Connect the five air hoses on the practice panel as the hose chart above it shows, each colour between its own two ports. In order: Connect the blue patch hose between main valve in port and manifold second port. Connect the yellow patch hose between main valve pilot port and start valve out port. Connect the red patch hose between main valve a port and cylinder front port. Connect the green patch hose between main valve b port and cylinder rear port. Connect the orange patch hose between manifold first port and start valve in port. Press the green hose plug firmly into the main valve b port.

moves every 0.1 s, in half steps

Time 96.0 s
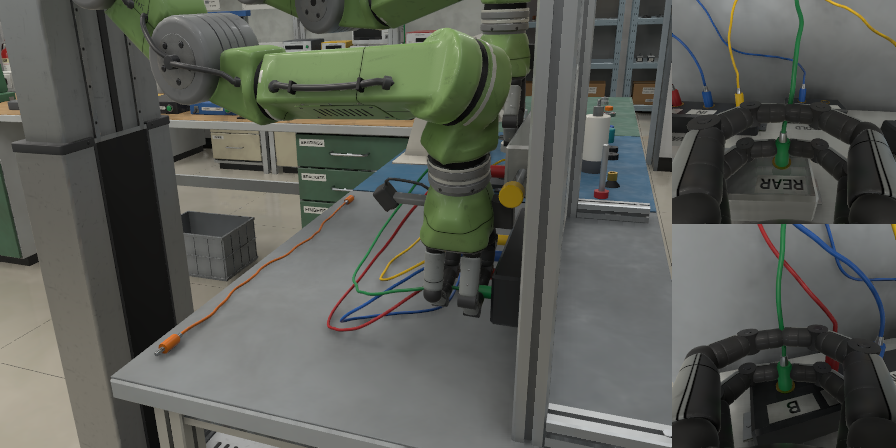C520 R532581406509597524539475588000t518495628i518504628m482512627r482489629e462515434 L554551460500600500536500593000t519505629i518496628m482488628r482510629e499501512

L500498502
L502498502
L506498503
L508498503500500498500
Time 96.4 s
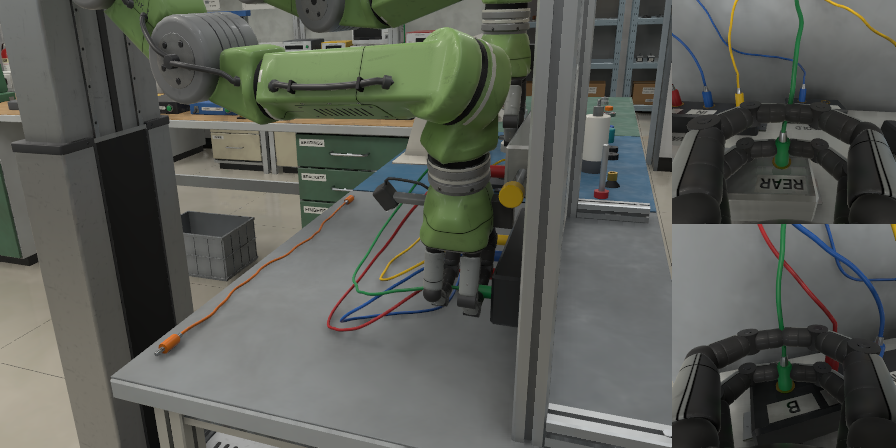C520 R532580406509597524539475588000t518495628i518504628m482512627r482489629e462515434 L554551459499600500536500593000t519505629i518496628m482488628r482510629e499500512

L511498504
R495500505 L515498505
hold
L516494503
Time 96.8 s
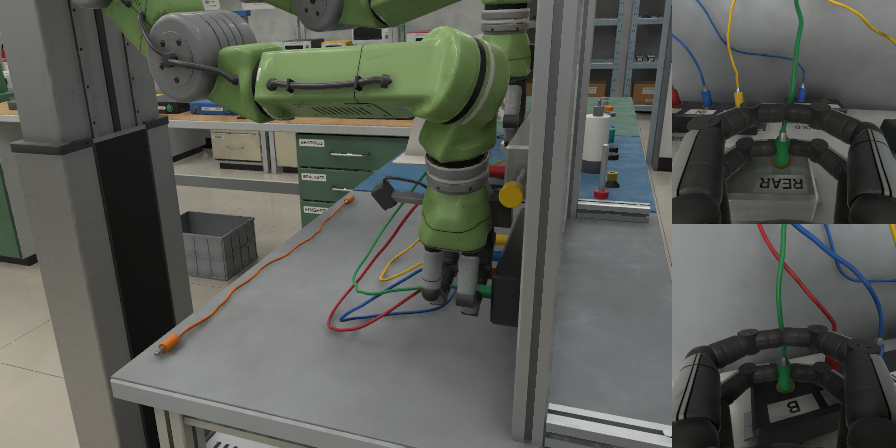C520 R532580406509597524539475588000t518495628i518505628m482512628r482489629e462514434 L555551460500600501536499593000t519505629i518496628m482488628r482510629e500500512

L516492503
L514490503
Re498504502 L506494503e504488499
L500498502
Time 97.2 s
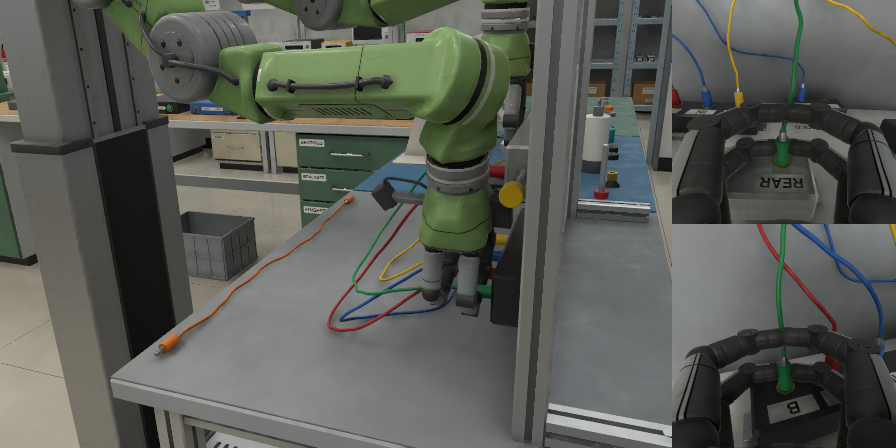C520 R532580406508597524539475588000t518495628i518504628m482512628r482489629e462514434 L554551460500600501536499593000t519505629i518496628m482488628r482510629e499500512

L500500502
hold
hold
Rt501514490i500478483m500477486r500524483 Lt500486489i500522482m500524484r500476482
R500500502t501504496i500491493m500488494r500513492 L500500502t500496496i500509493m500513494r500487492
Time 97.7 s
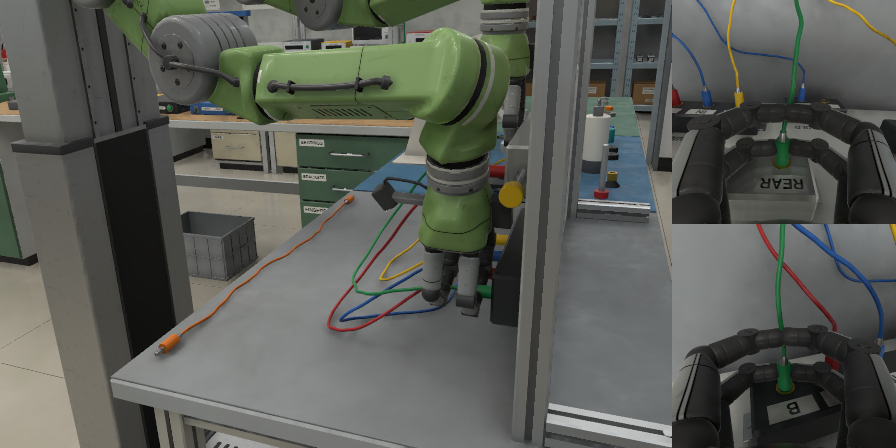C520 R532581406509597524539475588000t518495629i518504628m482512628r482489629e462515434 L554551459501600501536499593000t519505629i518496628m482488628r482511629e499500512

Rt500491501i500508500m500502501r500498499 Lt500509501i500492501m500499501r500502500
Rt500487502i500514502m500507503r500493501 Lt500513502i500485502m500493502r500508501
Rt500486503i500517503m500508503r500492501 L502502502500500500500t500514503i500483503m500492503r500509501
Rt500490502i500511503m500508503r500493502 Li500488502m500493502r500508501
